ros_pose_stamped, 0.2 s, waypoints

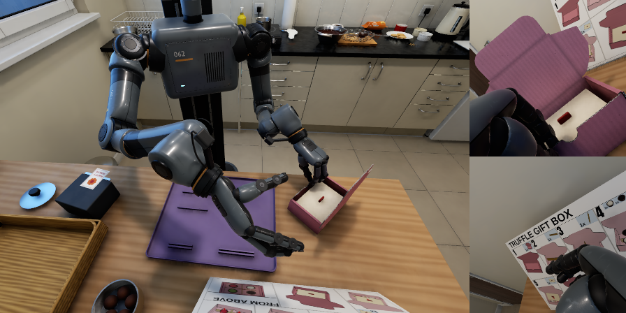R 726 50 1141, 10 97 -21, 91 -18 -38, 96, tips 17 -13 122, 29 106 123, 6 107 125, -18 107 121. L 542 270 921, 32 13 -94, -86 -37 -34, 0, tips 17 -40 123, 24 -55 124, 6 -54 124, -13 -42 57. Camera 884 -88 1481, -66 18 -73, 27 96 -1
right_pose: {position: {x: 0.7260, y: 0.0498, z: 1.1412}, orientation: {x: -0.669, y: -0.394, z: -0.376, w: 0.505}}
right_gripper: {position: 0.0960}
right_thumb: {thumb_x: 0.0169, thumb_y: -0.0128, thumb_z: 0.1219}
right_index: {index_x: 0.0291, index_y: 0.1060, index_z: 0.1235}
right_middle: {middle_x: 0.0056, middle_y: 0.1070, middle_z: 0.1246}
right_ring: {ring_x: -0.0180, ring_y: 0.1068, ring_z: 0.1211}
left_pose: {position: {x: 0.5419, y: 0.2696, z: 0.9209}, orientation: {x: -0.822, y: 0.542, z: -0.097, w: 0.144}}
left_gripper: {position: 0.0000}
left_thumb: {thumb_x: 0.0167, thumb_y: -0.0397, thumb_z: 0.1232}
left_index: {index_x: 0.0242, index_y: -0.0546, index_z: 0.1241}
left_middle: {middle_x: 0.0056, middle_y: -0.0541, middle_z: 0.1241}
left_ring: {ring_x: -0.0135, ring_y: -0.0419, ring_z: 0.0571}

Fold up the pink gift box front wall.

right_pose: {position: {x: 0.7466, y: 0.0870, z: 1.1268}, orientation: {x: -0.640, y: -0.339, z: -0.415, w: 0.550}}
right_thumb: {thumb_x: 0.0168, thumb_y: -0.0127, thumb_z: 0.1219}
right_index: {index_x: 0.0291, index_y: 0.1059, index_z: 0.1235}
left_pose: {position: {x: 0.5406, y: 0.2693, z: 0.9205}, orientation: {x: -0.825, y: 0.538, z: -0.097, w: 0.145}}
left_thumb: {thumb_x: 0.0179, thumb_y: -0.0490, thumb_z: 0.1203}
left_index: {index_x: 0.0242, index_y: -0.0501, index_z: 0.1225}
left_middle: {middle_x: 0.0056, middle_y: -0.0500, middle_z: 0.1222}
left_ring: {ring_x: -0.0132, ring_y: -0.0411, ring_z: 0.0575}
